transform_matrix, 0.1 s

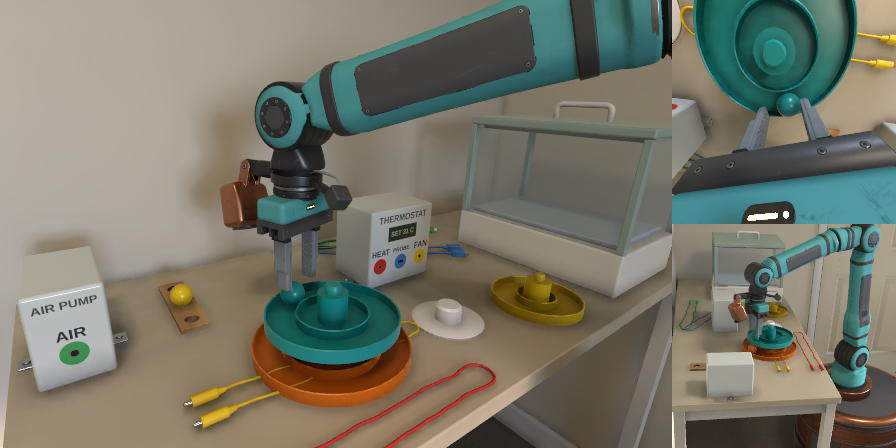R 588 260 96, 0 0 -100, -39 92 0, 44. Camera 107 513 349, 79 -53 -31, -55 -84 3
matrix: -0.923 -0.385 0.000 0.588 -0.385 0.923 0.000 0.260 0.000 0.000 -1.000 0.096; gripper: 0.044

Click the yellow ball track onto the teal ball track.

matrix: -0.923 -0.385 0.000 0.586 -0.385 0.923 0.000 0.223 -0.001 0.000 -1.000 0.125; gripper: 0.068
